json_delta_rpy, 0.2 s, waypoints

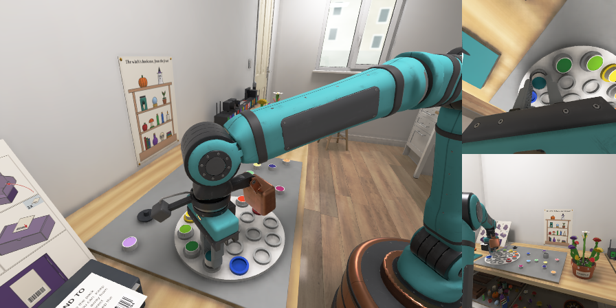R 600 572 53, 0 0 -100, 91 -41 1, 28. Camera 414 820 417, 46 -78 -42, -86 -52 2

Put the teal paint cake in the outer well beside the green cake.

{"arm": {"position": {"x": 0.0, "y": 0.5, "z": -15.4}, "rotation": {"roll": 0.0, "pitch": -0.1, "yaw": 0.0}, "grip": 0.00}}
